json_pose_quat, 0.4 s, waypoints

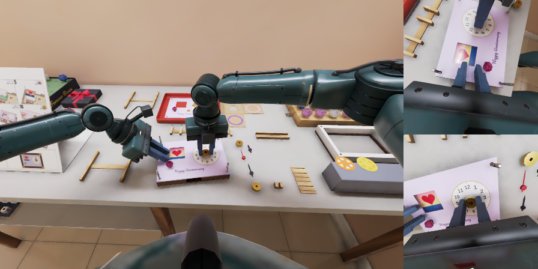R 463 -13 46, 0 0 -100, 12 -99 0, 22. L 448 113 44, 8 -64 -77, -99 -12 -1, 17. Base. Head 0 44. Camera 111 0 455, 72 0 -69, 0 -100 0
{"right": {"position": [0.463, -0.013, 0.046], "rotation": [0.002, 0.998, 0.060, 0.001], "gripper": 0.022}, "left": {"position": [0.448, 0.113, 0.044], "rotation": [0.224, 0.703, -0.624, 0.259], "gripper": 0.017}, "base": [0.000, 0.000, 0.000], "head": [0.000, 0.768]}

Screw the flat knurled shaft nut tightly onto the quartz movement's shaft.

{"right": {"position": [0.464, -0.013, 0.044], "rotation": [0.002, 0.999, 0.038, 0.001], "gripper": 0.000}, "left": {"position": [0.447, 0.112, 0.040], "rotation": [0.223, 0.704, -0.624, 0.254], "gripper": 0.018}}
